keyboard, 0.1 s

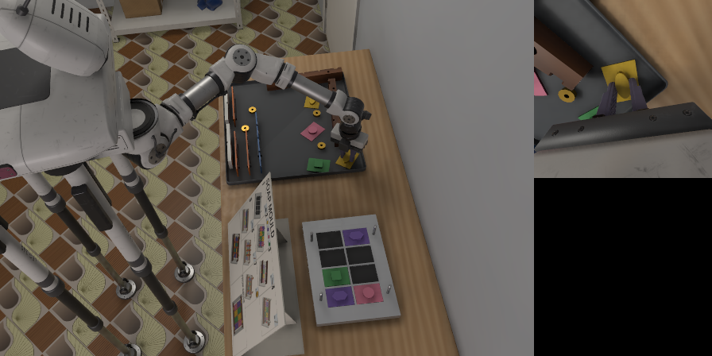R 182 1312 982, 1 100 0, 86 -1 -51, 23. Base. Camera 1336, -6 82 57, 100 7 0

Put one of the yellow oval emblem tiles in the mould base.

> r4 x8
